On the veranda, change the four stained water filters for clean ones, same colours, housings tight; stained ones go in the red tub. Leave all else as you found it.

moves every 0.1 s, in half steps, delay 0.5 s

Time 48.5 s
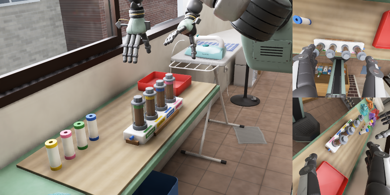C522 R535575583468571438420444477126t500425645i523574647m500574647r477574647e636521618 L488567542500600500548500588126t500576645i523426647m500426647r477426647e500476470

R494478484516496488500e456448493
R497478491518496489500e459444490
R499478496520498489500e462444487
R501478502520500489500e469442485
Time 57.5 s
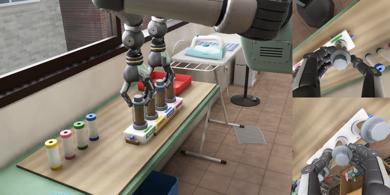C522 R508601541501600500587499549048t500469644i523526646m500535646r477525646e557483578 L486601501501600499413500451048t500531644i523477646m500465646r477473646e480500435

R504498501500450500500 L499496502499450502500
L499496502
hold
R502500501498500501500
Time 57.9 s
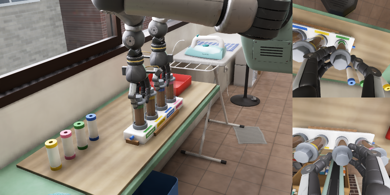C522 R509601541500600500525500597048t500469644i523526646m500535646r477525646e557483578 L486601501501600500475500403048t500531644i523477646m500466646r477474646e480501434

hold
hold
R502500501500498500500t500518495i500490498m500486498r500492498 L499496502500498500500t500481495i500507498m500513498r500510498
R501500502t500501500i500499500m500499500r500499500 Lt500501500i500501500m500501500r500501500
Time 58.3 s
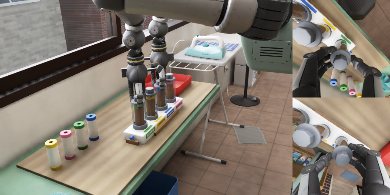C522 R509601541500600501486499599048t500469644i523526646m500535646r477525646e557483577 L486601501501600500514500401048t500531644i523477646m500466646r477474646e480500434

Rt500499500i500501500m500501500r500501500 Li500499500m500499500r500499500
R502500501498504499500 L500496500498504501500
R502500501500522500500t500501500i500501500m500501500r500501500 L500498500498522501500t500499500i500499500m500499500r500499500
R502500501500542500500t500500499i500501500m500501500r500501500 L500498500500542500500t500500499i500499500m500499500r500499500
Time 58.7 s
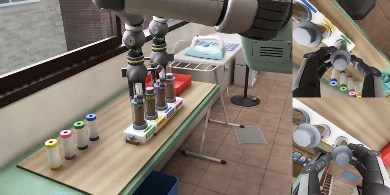C522 R509601541500600500486500599048t500469644i523526646m500535646r477525646e557483578 L486601501500600500514500401048t500531644i523477646m500466646r477474646e480500434

R502500501500572500500t500496500i500506500m500505500r500506500 L500498500500572500500t500504500i500495500m500495500r500494500e504482507
R501500502500598500500t500492500i500512500m500508500r500513500 L500498500500598500500t500508500i500486500m500492500r500489500
R501498502500610500500i500510500m500505500r500511500 L502498501500610500500t500508500i500486500m500494500
R502500501500610500500t500496500m500502500 L502498499500610500500t500504500i500491500m500498500e507480512
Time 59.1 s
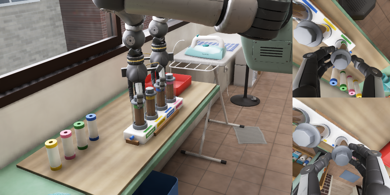C522 R509601541500600500486500599052t500466644i523528646m500536646r477526646e557483578 L486601502500600500514500401052t500534645i523476646m500464647r477472647e480500435

R502500499500612500500m500499500 L502496501500612500500t500501500m500501500
R502498499500610500500m500498500 L504498499500610500500t500499500m500502500
R504498501500610500500i500500501m500497500r500501501 L504498499500610500500m500503500e508480515
R503500503500610500500m500497500 L502498501500610500500
